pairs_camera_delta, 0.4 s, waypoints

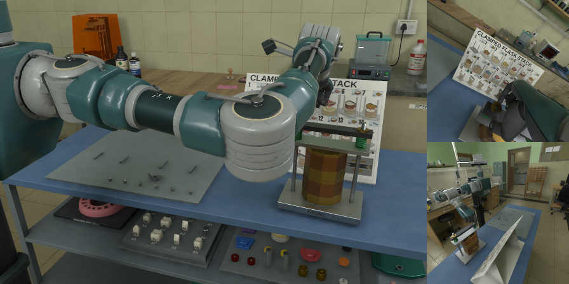R 213 -62 876, -10 89 45, 40 -38 84, 10, tips 18 29 107, 18 63 108, 6 45 63, -11 43 56, -22 42 51. Base. Camera 1397, -2 -91 -41

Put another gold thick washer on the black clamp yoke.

position x=+1 y=+6 z=+2 grip=-10 thumb thumb_x=+0 thumb_y=+12 thumb_z=-6 index index_x=+3 index_y=-13 index_z=-7 middle middle_x=+0 middle_y=+0 middle_z=+1 ring ring_x=+0 ring_y=+0 ring_z=+0 little little_x=+0 little_y=+0 little_z=+0 | base forward=+0 left=+1 turn_left=+0.0
